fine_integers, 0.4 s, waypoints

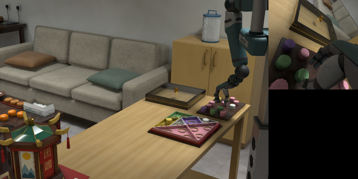R 338 215 74, 0 -1 -100, 82 58 -1, 38, tips 15 20 124, 21 73 125, 4 74 125. Base. Camera -1663 601 834, 94 5 -33, 6 -100 1
33838,21480,7351,-14416,-27911,94,3847,1497,2003,12402,2137,7318,12491,403,7384,12538,0,0,0

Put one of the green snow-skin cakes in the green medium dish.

34114,21723,3595,-14520,-27816,-31,3830,1500,1954,12414,2140,7311,12494,401,7415,12542,-1,0,4
